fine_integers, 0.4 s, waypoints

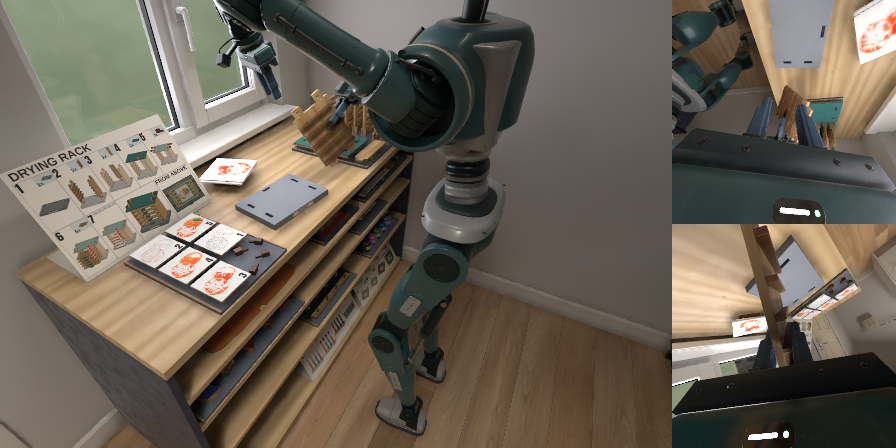R 435 -131 217, 31 68 -67, -80 57 21, 20. L 479 91 358, -13 -31 -94, 92 -40 0, 34. Base. Camera -155 846 654, 41 -69 -60, -87 -50 -2
43539,-13148,21663,-10058,21969,7052,1960,47854,9105,35791,24395,16056,-4261,3370,0,0,0

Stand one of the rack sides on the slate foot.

44405,-8130,21985,-12240,18995,6595,20,47837,9113,35790,24378,16086,-4292,3370,-21,15,1
